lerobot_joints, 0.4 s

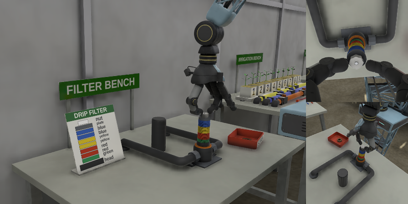R joints -60 16 -32 134 16 33 111, 440 230 177, 0 0 -100, -9 -100 0, 31, tips 0 -28 158, 30 121 160, 0 26 161, -30 121 160. Torso joints 510. Camera -202 1107 448, 70 -68 -21, -69 -72 1
{"j1.pos": -60.3, "j2.pos": 16.5, "j3.pos": -32.3, "j4.pos": 134.1, "j5.pos": 16.2, "j6.pos": 32.8, "j7.pos": 110.7, "grip.pos": 20, "thumb_x.pos": 0.0, "thumb_y.pos": -28.2, "thumb_z.pos": 158.2, "index_x.pos": 30.3, "index_y.pos": 121.3, "index_z.pos": 159.7, "middle_x.pos": 0.0, "middle_y.pos": 26.3, "middle_z.pos": 160.6, "ring_x.pos": -30.3, "ring_y.pos": 121.4, "ring_z.pos": 159.9, "t1.pos": 510.2}

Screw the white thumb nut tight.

{"j1.pos": -51.4, "j2.pos": 15.2, "j3.pos": -22.2, "j4.pos": 134.0, "j5.pos": 10.6, "j6.pos": 32.2, "j7.pos": 73.7, "grip.pos": 20, "thumb_x.pos": 0.0, "thumb_y.pos": -28.0, "thumb_z.pos": 158.4, "index_x.pos": 30.3, "index_y.pos": 124.3, "index_z.pos": 156.7, "middle_x.pos": 0.0, "middle_y.pos": 26.8, "middle_z.pos": 160.5, "ring_x.pos": -30.3, "ring_y.pos": 125.4, "ring_z.pos": 155.9, "t1.pos": 510.2}
